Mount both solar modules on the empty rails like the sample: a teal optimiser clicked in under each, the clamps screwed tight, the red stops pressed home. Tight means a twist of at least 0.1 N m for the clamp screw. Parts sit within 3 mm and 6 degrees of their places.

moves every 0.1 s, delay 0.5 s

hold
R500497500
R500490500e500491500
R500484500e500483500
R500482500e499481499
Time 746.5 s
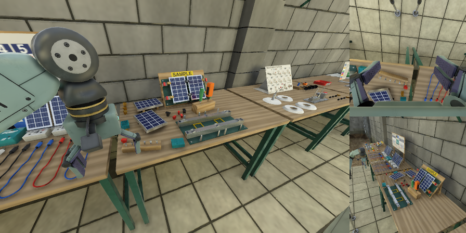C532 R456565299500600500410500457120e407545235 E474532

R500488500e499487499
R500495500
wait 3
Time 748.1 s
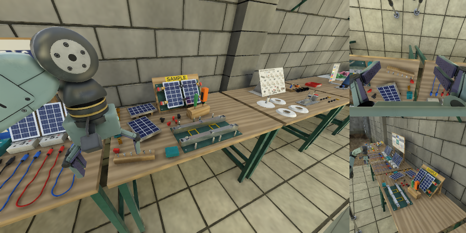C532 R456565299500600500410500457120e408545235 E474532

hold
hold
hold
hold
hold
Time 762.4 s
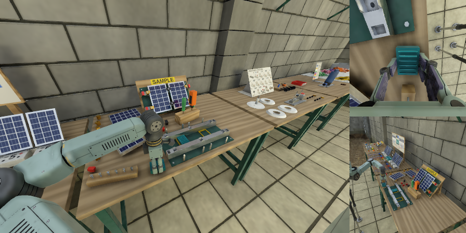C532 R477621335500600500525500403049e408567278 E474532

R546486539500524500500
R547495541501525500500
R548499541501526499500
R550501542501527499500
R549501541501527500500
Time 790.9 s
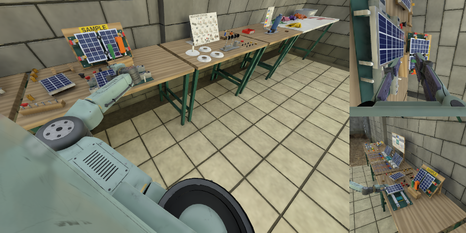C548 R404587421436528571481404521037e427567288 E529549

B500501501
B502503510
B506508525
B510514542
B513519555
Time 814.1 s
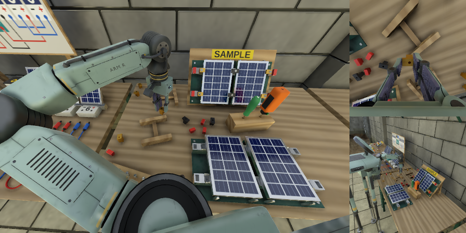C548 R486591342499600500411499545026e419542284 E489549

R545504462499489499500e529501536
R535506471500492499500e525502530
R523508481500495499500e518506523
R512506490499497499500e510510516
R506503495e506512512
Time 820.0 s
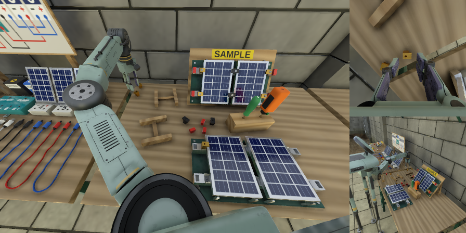C548 R436601402501600500445500416043e436556314 E489549

R502525500499497499500
R501525500
R501517500500500500473
R500509500
R500504500
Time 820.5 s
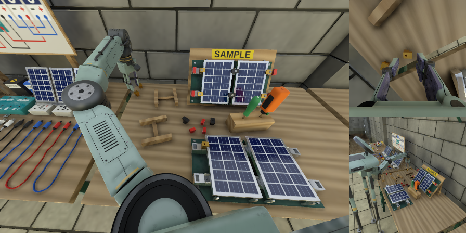C548 R436601403499600501446500416043e436556313 E489549

hold
hold
hold
hold
hold
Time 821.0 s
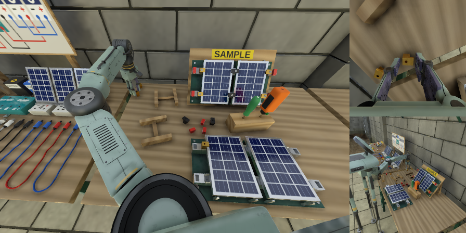C548 R437611403500600500447500415034e434561313 E489549

R501484499500501500500e503489500
R505468497500502500500e504482498
R518457488500505500500e499477491
R531459478500507500500e492477485
R542471469499508500500e487482479
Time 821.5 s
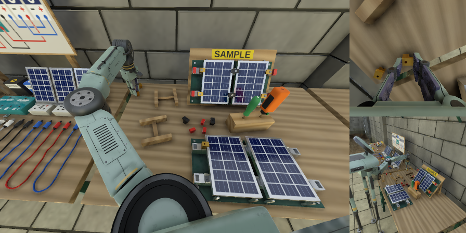C548 R437611402500600500447500415026e434561313 E489549

R551484462499509499500e485488479
R555495459499509499500e486493481
R554499460499509499500e490496486
R555500461499510499500e494497491
R556500460499510499500e498496495
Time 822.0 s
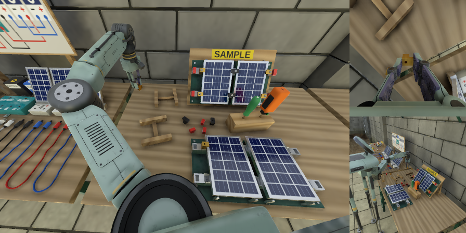C548 R446594396499600501441500419026e433553309 E489549

R555501460499510499500e501496499
R554501460499510499500e504496503
R555500460499511499500e507495506
R555500460499511499500e511494510
R555500461499511499500e514494513
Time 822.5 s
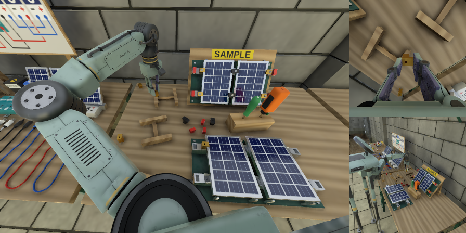C548 R475591374499600501427500431026e427548300 E489549

R556500460499511499500e519493517
R556500460499511499500e523492519
R556500460499511499500e528494523
R557501460499511499500e533506531
R557501462500511499500e539507533
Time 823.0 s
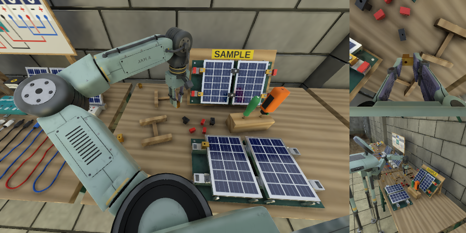C548 R504591353499600501415500447026e429545302 E489549

R558500465500511499500e546498529
R559499467500511500500e553499529
R560500469499511500500e560505529
R562501471499510499500e564503523
R564500474500510499500e565497515
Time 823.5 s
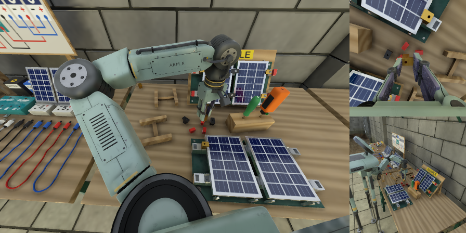C548 R533591331500600500406500465026e443542313 E489549

R562499478500509499500e564495508
R564500480500509499500e566496503
R565501481500509499500e566498498
R565501482500509499500e566501494
R560502484501507499500e559503490
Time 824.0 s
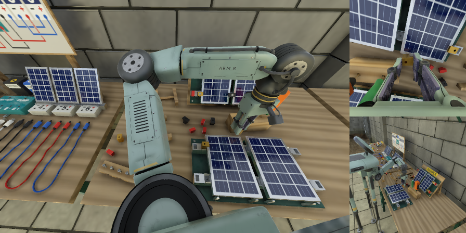C548 R565591314499600500401499484026e473542328 E489549

R547506487501505498500e545505490
R531508492500504498500e528505493
R517506497e514504497
R508503500
hold
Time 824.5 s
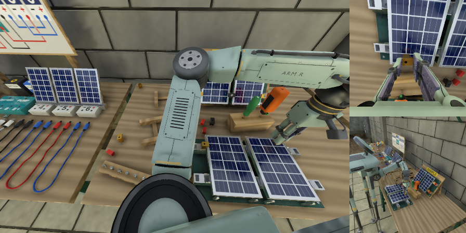C548 R599592303499600499400499501026e510541328 E489549

hold
hold
hold
hold
hold
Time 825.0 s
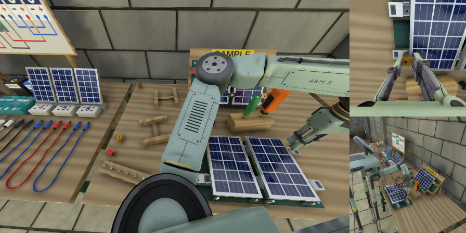C548 R611594300500600500400500505026e524543324 E489549

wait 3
R500505500500501500500
R499509500500502500500
R499512500
R499511500
R500510500
R500509500
R500508500
R500506500
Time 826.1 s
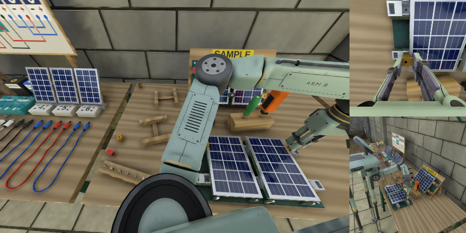C548 R611597300500600500400500507026e524544325 E489549

R500504500
hold
hold
R500500500500500500511
R500499500
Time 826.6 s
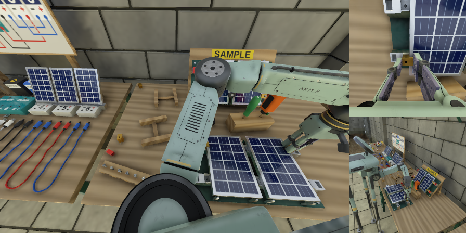C548 R611602300500600500400500507026e524546326 E489549

hold
hold
hold
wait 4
R495491500500503500500
R486482500500507500515
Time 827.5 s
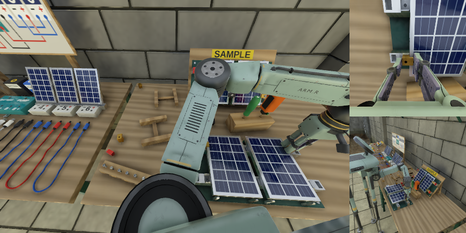C548 R611602300500600500400500507030e524547326 E489549

R468484500500516500500e472492506
R450491500500526501500e455497511
R440497502500533501500
R439499504500537500500
R440500511500539500500
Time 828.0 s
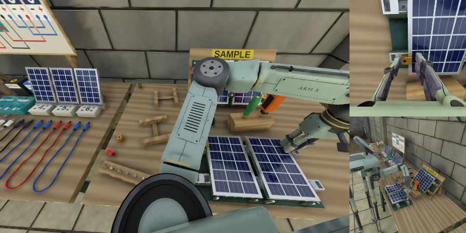C548 R609599300500600500401500510037e524546326 E489549

R442501519500541501500e443519505
R446501529500542502500e441510498
R452500537500541502500e443502492
R459500546500541501500e450504490
R466501551500539501500e460499488
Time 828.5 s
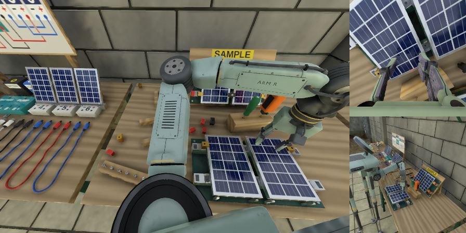C548 R582596301501600501420501560052e500548332 E489549

R470503555500537501500e468497488
R474505553500534501500e476497490
R481510542501526500500e485505495
R487513530501518500500
R495509514501509500500
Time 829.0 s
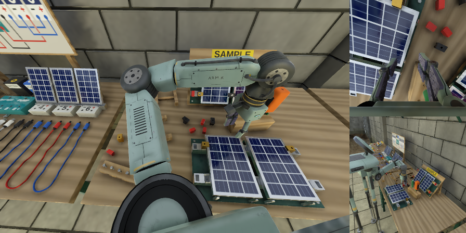C548 R556596321501600500484500599052e470554331 E489549

R499504504
hold
hold
hold
R501504501500491501500
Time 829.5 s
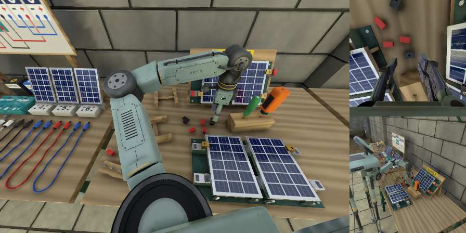C548 R546600342501600499531500595052e458556327 E489549

R502509501500484501500
R503517501500487500500
R501523500e498508501
R500520500
R500512500500500500473
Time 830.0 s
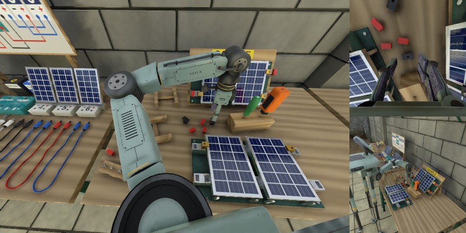C548 R546601343500600500531500595052e458556327 E489549

R500505500
R500503500
hold
hold
hold
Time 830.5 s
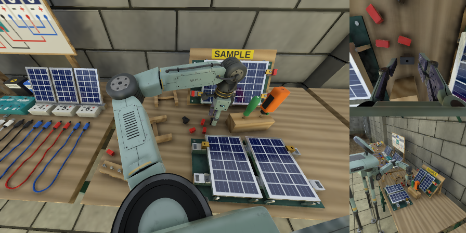C548 R546610343500600500516500599052e458559328 E489549

hold
hold
R501485499500506500500
R502469496500514500500
R507459488500526500500e510483500
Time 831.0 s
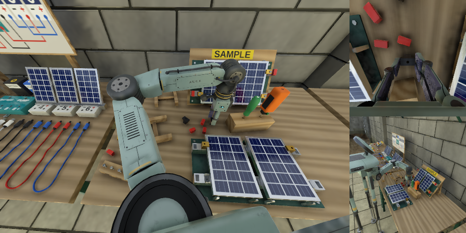C548 R547611343500600500516500599035e458560328 E489549

R512457478500536500500e513474498
R519468467500541501500e517473499
R524483459500542501500e521486504
R525495457499541500500e526501509
R526500455499541500500e530507511
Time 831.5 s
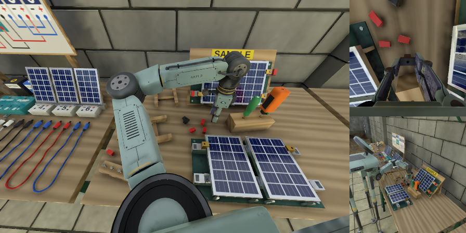C548 R547602342500600500530500595035e459558328 E489549

R526502454499540500500e534507511
R527503453500539500500e538506510
R521506464500530500500e531506507
R514508476499519500500e520507505
R508506487499510499500e511504502
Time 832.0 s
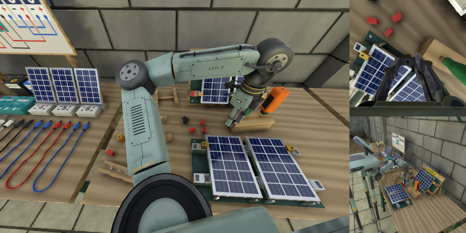C548 R558591322500600501587500549035e469549329 E489549

R504503494499504499500e504503501
hold
R500500500500500500500
hold
hold
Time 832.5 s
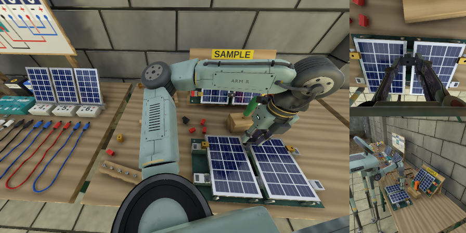C548 R569594303499600501600501497035e486552333 E489549

hold
R500505501
R501510501500501500500
R501512501
R500511501
R500510500
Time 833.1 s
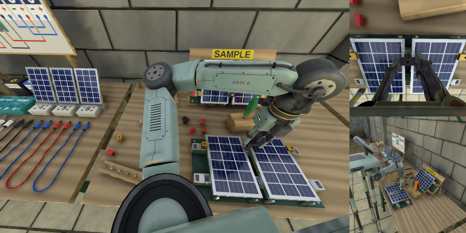C548 R569594302500600500600500494035e487553334 E489549

R500509500
R500508500
R500507500
hold
hold
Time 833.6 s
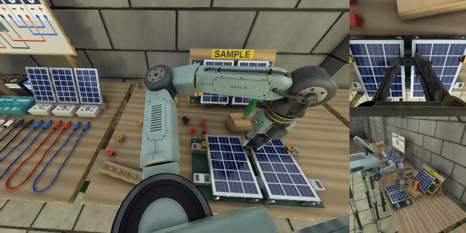C548 R570598303500600500600500493035e487555334 E489549

hold
R500500501500500501511
hold
R500499500
hold
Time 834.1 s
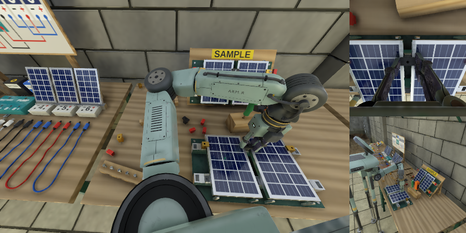C548 R570602303500600500600500493035e487558335 E489549

hold
hold
hold
hold
R496491504500498500500
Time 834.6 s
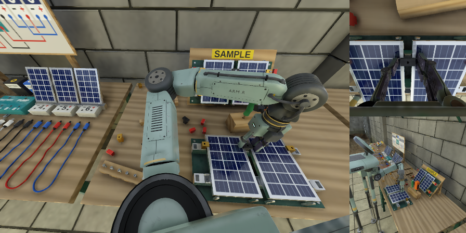C548 R570602303500600500600500493046e487557335 E489549

R489483510500495499497e485491496
R475484523500490499500e462481490
R462491534500486499500e445484485
R453496542500482499500e438495482
R451499544499479499500e442505481
R451500545500478499500
R451500545501477499500
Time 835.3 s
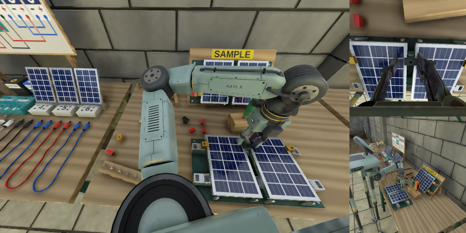C548 R566598306500600500600500498043e484556334 E489549

R450500545501476499500e458508477
R451500545501475498500e463505476
R450500545501474498500e467504476
R451500545501473499500e473504479
R451501545501473499500e479501481
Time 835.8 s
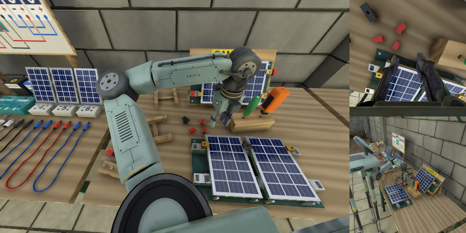C548 R542596328503600500594497534043e455554325 E489549

R451501545502473499500
R451500544502474499500
R451499545502473500500e491499490
R452500545502474500500e495495493
R451500546503473500500
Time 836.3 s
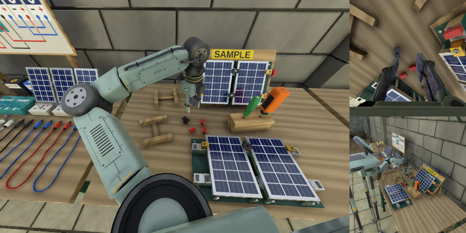C548 R516596353506600503568494573043e435558313 E489549

R451500545503474500500
R451500546503474500500
R452500546503475500500e509497509
R452500545503476501500e513495512
R452500545503477501500e517496516
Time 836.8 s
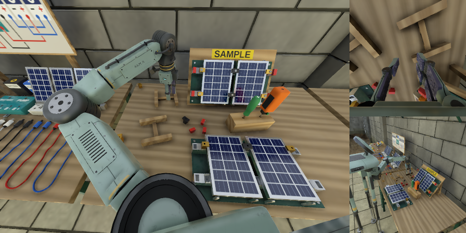C548 R489596377505600508525491596043e428558306 E489549

R454500544502479501500e524497521
R457502541502481501500
R461504538503484501500
R468508532503486502500
R477513525502489502500
